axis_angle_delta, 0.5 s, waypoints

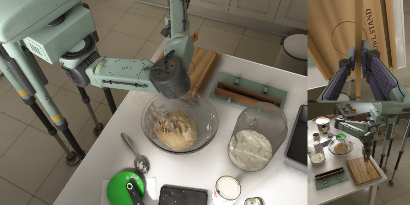R 384 361 127, 1 0 -100, -99 13 -1, 9. Base. Camera 854 -354 912, -39 44 -81, 80 60 -6

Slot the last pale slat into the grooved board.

position: -7.5 -1.2 -2.4; rotation: -0.01 0.01 1.00 16.0; gripper: 0.0
base: 0.0 0.0 0.0
